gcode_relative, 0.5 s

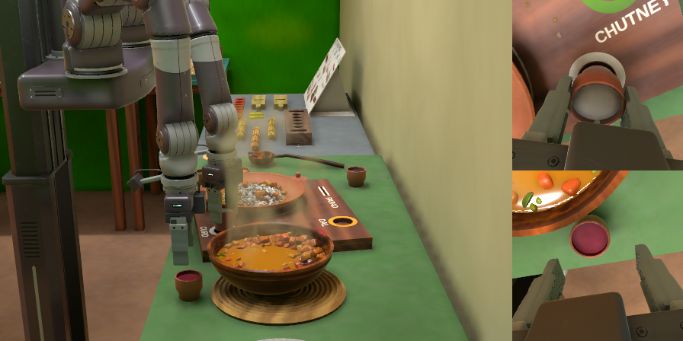R 266 -458 108, 0 1 -100, 0 -100 -1, 76. L 322 -170 72, 0 1 -100, -51 -86 -1, 52. Base. Camera 455 -1784 685, -3 95 -30, 100 3 -2

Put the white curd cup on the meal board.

T2 G91 G1 X-0.5 Y-0.7 Z-17.0 A0.0 B0.0 C0.0 S74.4
